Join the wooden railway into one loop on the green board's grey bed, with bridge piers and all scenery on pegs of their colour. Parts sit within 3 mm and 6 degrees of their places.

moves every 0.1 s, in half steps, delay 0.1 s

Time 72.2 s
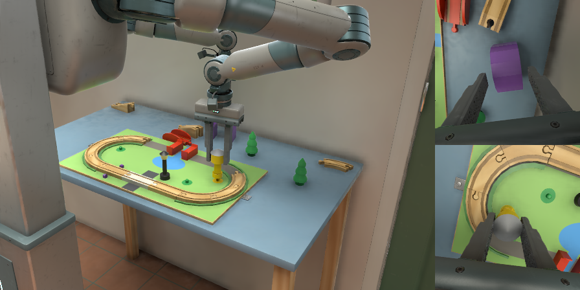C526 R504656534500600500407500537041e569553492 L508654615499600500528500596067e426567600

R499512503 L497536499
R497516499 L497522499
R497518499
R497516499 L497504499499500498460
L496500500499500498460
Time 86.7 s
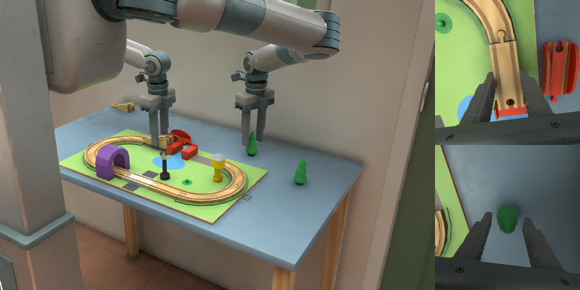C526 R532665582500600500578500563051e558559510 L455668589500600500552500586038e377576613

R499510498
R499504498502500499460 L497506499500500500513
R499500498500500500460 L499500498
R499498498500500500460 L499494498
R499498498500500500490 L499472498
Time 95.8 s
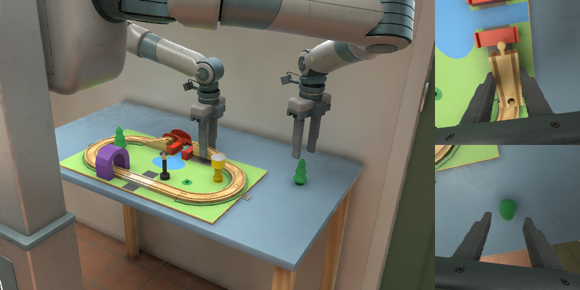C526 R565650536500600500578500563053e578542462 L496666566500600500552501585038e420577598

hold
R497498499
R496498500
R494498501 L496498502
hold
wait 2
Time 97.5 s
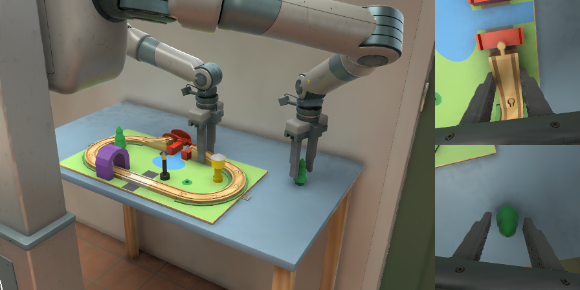C526 R565666536500600500578500562053e576550467 L494670565500600500552500585038e419579597

R497500499500500500460
R497498499500500500462 L497494499
L497476499
R496494500 L498458501
R487480499 L496444502500496500500e504468518
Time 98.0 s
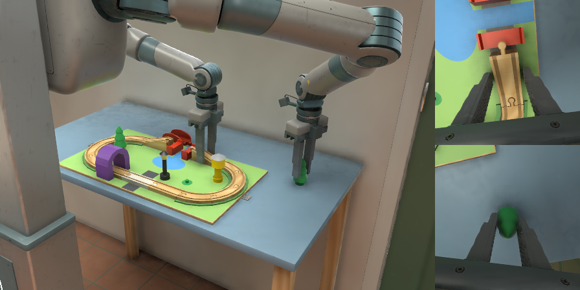C526 R565666536500600500578500562032e576550467 L494667565500600501552499585051e419578598

R473464499 L495442504498492501500
R450454496 L490452511498474501500
R427450494 L483464521500454500500
R407450494 L473478532500428500500
R398452493e500488515 L470486540500410500516
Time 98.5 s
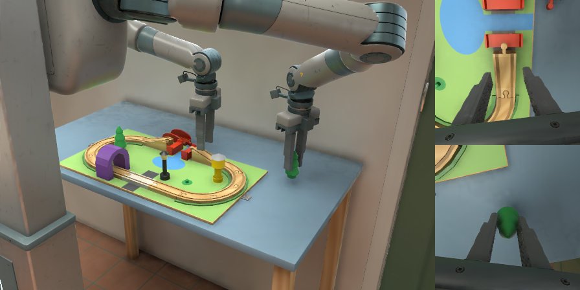C526 R555658536500600501578500562032e577547465 L493658568500600501531500595051e416574602

R395452495e499490522 L467496548500400500500
R395450495e499488527 L468500550500398500500
R396448492e497492532 L466502551500396500500
R394444493e497490537 L465502549500396500500
R394444493 L465502549500396500500
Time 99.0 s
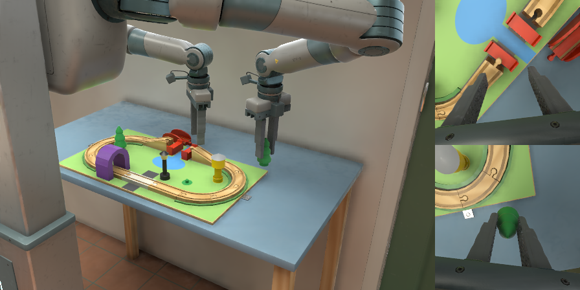C526 R533648535500600501579499562032e576545470 L486658578500600500458500591067e406580604

R394442493 L465504549500396500500
R394446493 L465504549502394499500e459522501
R394450493 L465504549503394501500
R394460493 L467500548500394500500
R394472493e475510581 L468502550500396500500
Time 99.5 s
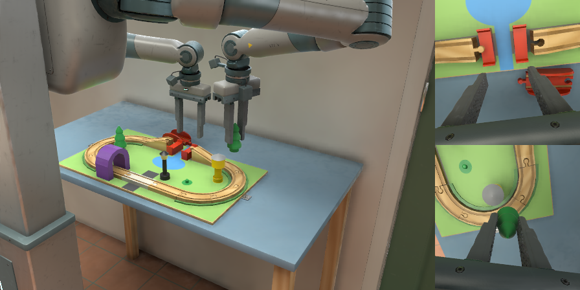C526 R511637534500600501578499562032e574545482 L479659589499600500406499535067e396585604

R394492493 L466502551500396500500
R394512493 L465506549500396500500
R396538492 L465506549502396499500e464524492
R398560493 L467508548502396499500e468522493
R413580493 L469508547502398499500
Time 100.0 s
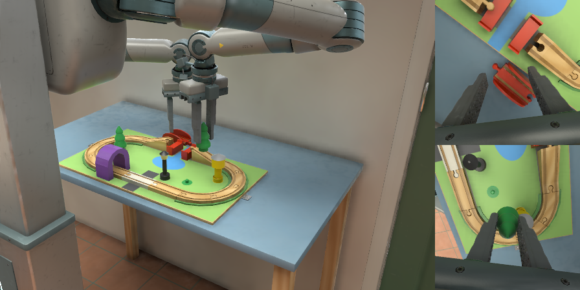C526 R489641533500600500579500562032e565554501 L472660600500600499408500460067e387590603

R429592495 L472510544500406500500
R456590496e464570517 L475508533500426500500
R476578496e477554502 L482508523501448502500
R492550497e489528496 L490504511501470502500
L495502504
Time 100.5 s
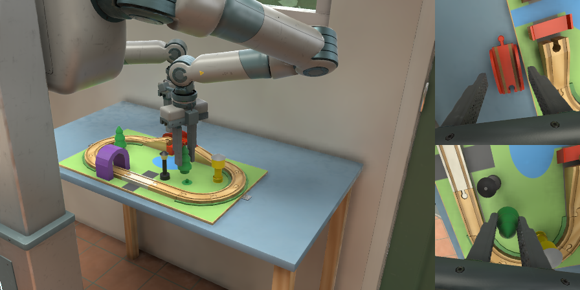C526 R480658532500600500578500562032e557569505 L468662606500600499439499420067e383594601

hold
hold
hold
R503498497 L498512496501500497500
R508498494500498500500 L498526496
R508502494 L498540495502502499500
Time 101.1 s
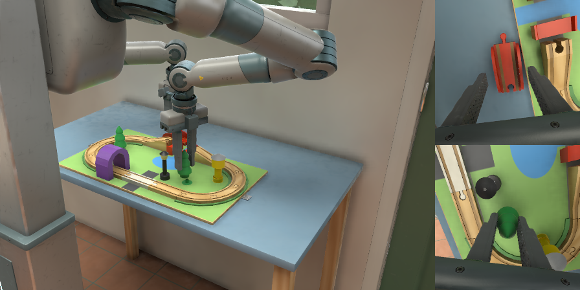C526 R480659532500600500578500562032e557569505 L468663607500600499441500419067e383595600

R506506495 L498540496502502499500
R503512497 L498532496
R501516497 L497522499
R499518498
R497516499 L499506498500500500460
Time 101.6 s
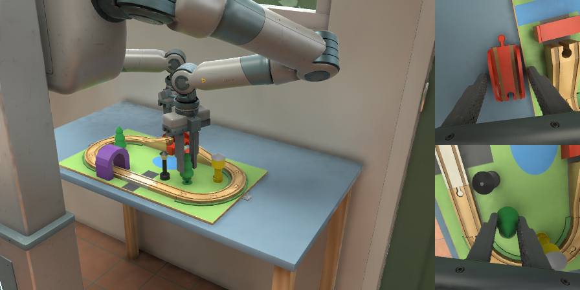C526 R482662531500600500578500563032e558570503 L468671606500600500441500420067e383598598

R497510499500500500500 L499500498500500500460
R497504499500500500515 L499498498500500500460
L499496498500500500490
R497492499 L499494498500500500490
R499470498 L499478498500502500490
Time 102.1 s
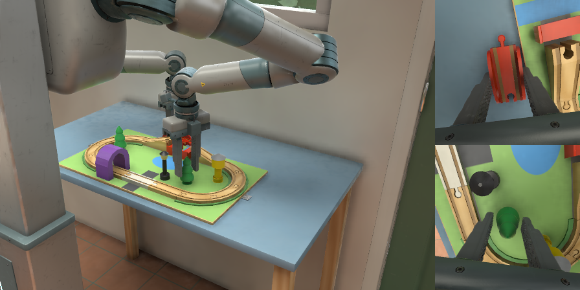C526 R481663531500600500578500563047e557571503 L468671606500600500441500420048e383598598

R499446498 L498460496500506500500e500482515
R501426497500502500500 L500442491502522499500e500472524
R502420495500506500500 L502434486500542500500
R508426490500516500500e519454498 L504438476500568500500
R517440484500526500500 L506446471500586500500
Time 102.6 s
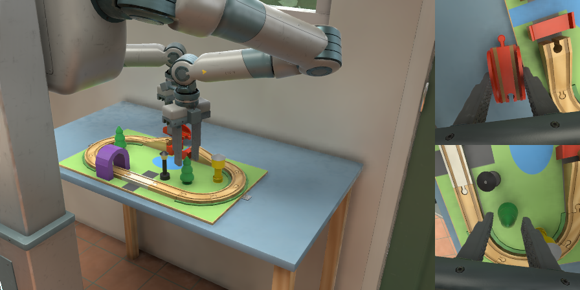C526 R482651531500600500579500561047e560563504 L468662605501600500429501430048e383592602

R527458477500540500500 L507460466498598501500
R532474470498550501540 L508474465498604501500
R538488467497556499540 L508486465498606501500e520468520
R540494467499560498540 L508496464500606500500e519470518
R540500467499560498540 L508500465500606500500e520472515
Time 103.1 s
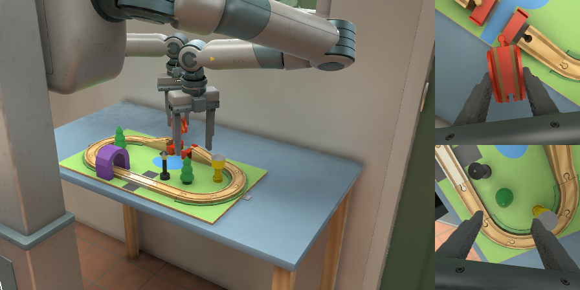C526 R488644526499600500594501533101e566562493 L470655598500600500400500495048e385585607

R538500467500560500523 L508502464500606500500e522474510
R537502466500560500500 L508502465500606500500e524476509
R537502466500560500500 L508502464500606500500e524476509
R540500467500560500500 L508502464500606500500e524476509
R540498467499558498500 L508500465500604500500e526476508
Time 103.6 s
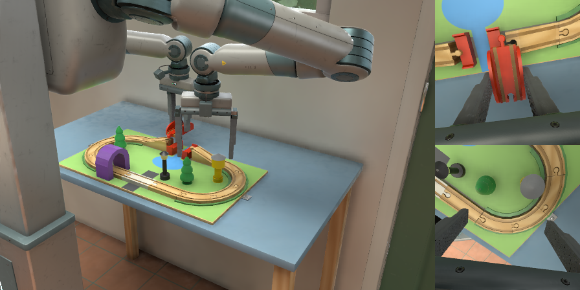C526 R497645519499600500599501489128e571563477 L472656591500600500426500567048e390580609

R538494467499558498500 L507500466498604501500e527474507
R538494467499558498500 L507500466498606501500
R536494468500558500500 L507500466500606500500
R535494471502554499500 L508502465499606498500
R526494475500542500500 L507504466500602500500
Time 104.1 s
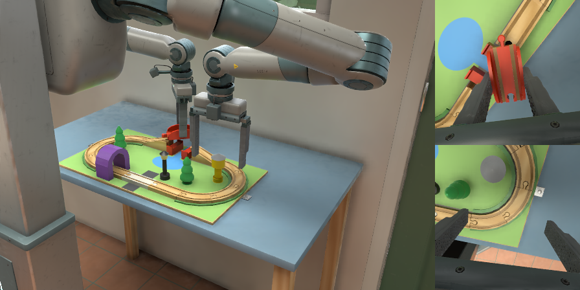C526 R505644512500600500585500448128e573561462 L474657584500600500494500600048e395575610

R519494483499530498500 L506506469500594500500
L504506476500576500500
L502508484500554500500
R497498499500502500500 L500504491499530498500
L498502495
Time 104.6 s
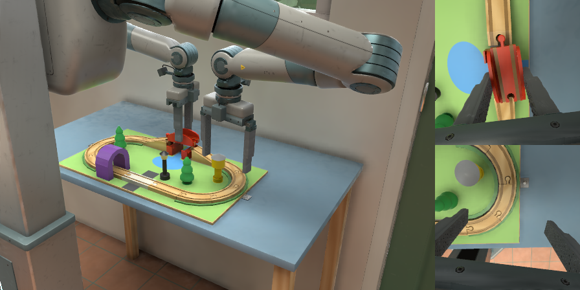C526 R509643510500600500575500434128e574561458 L476659579499600500549501587048e400573610

hold
hold
hold
R497498499
L497496497502500504500e514492498
L492494493506500508500e527488497
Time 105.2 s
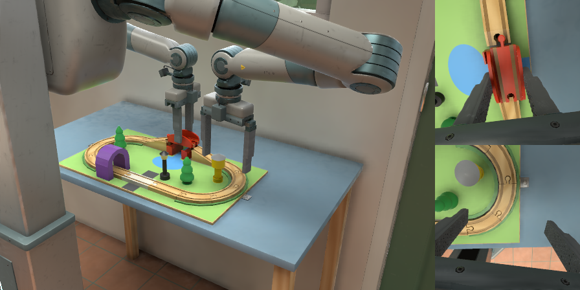C526 R509643510500600500575500434128e574561458 L476659578500600500552500585048e400573610

L493494490507500510500
L493498490506500508500
L496502495
L495508498
L496508500
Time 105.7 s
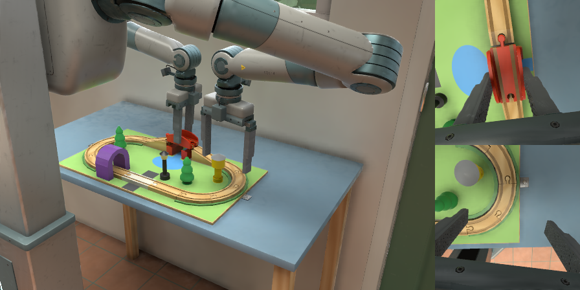C526 R509643509500600500575500434128e574561458 L475659577494600503552500585048e404572609

L497506499
L499504498499500498500
L499506498498500495500
L497510499497500493500
L496514502496500491500
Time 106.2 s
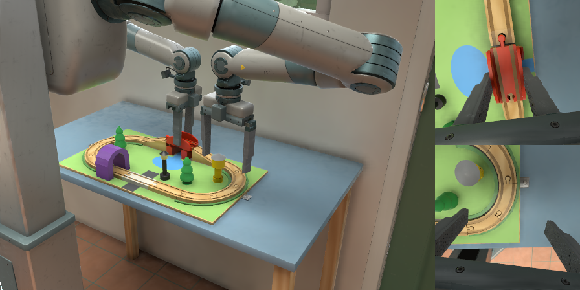C526 R509643509500600500575500434128e574561458 L475661577496600502552500585048e402573609

L496514502497500493500
L496510500498500495500
L497502499498500496513
hold
L497482499
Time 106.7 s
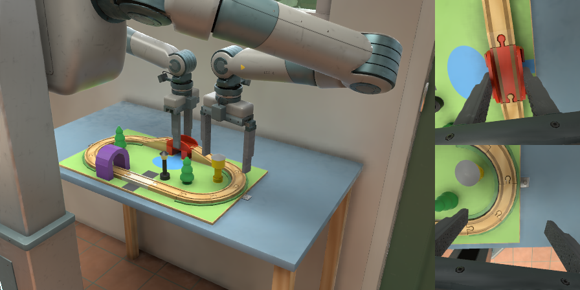C526 R509643510500600500575500434128e574561458 L475663577500600500552500585061e399574609

L497458499
L492438501500496500500
L481430506500490500500
L463430519501478502500
L440436532498462501500
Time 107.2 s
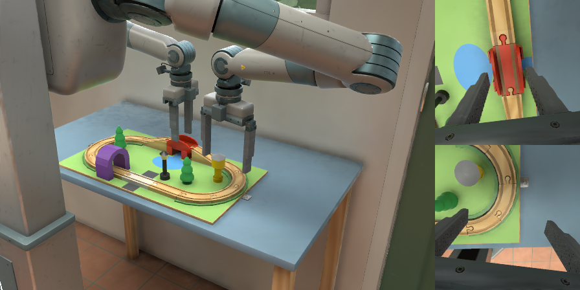C526 R509643509500600500575500434128e574561458 L474653578500600500549500587061e397569613

L418444542498448501540
L406450549500440500540
L399456553500436500540e392476523
L399460553500434500540e389476517
L400466552498434501540e387478512
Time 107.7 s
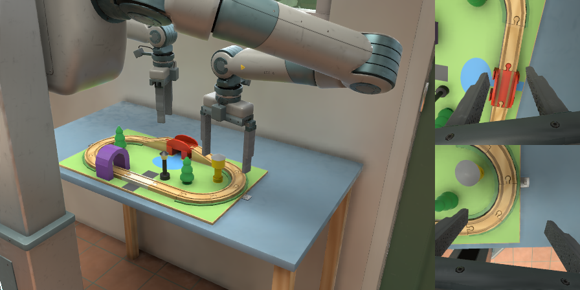C526 R509643510500600500575500434128e574560458 L456642587500600500512500599082e375564618

L403472548499436503531e393480507
L415478541499446503500
L437480531501458502500
L460486518500474500500
L480492509
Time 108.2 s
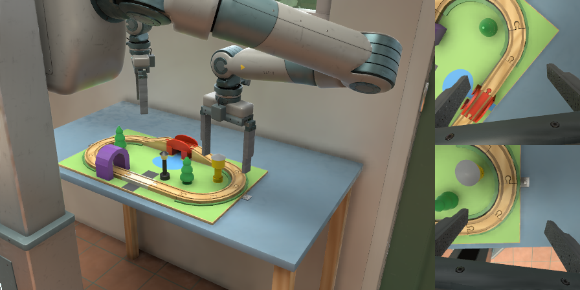C526 R508643510500600500575500434128e574560458 L439637596500600500472500596128e357561619

hold
hold
hold
hold
hold
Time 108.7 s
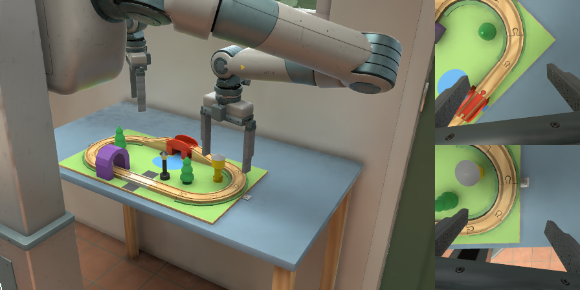C526 R509643510500600500575500434128e574560458 L437636597500600499469501595128e356561619

hold
hold
hold
hold
hold
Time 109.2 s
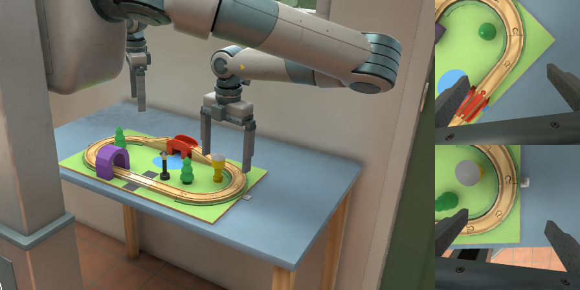C526 R509643510500600500575500434128e574561458 L437636597500600499469501595128e356561619

done
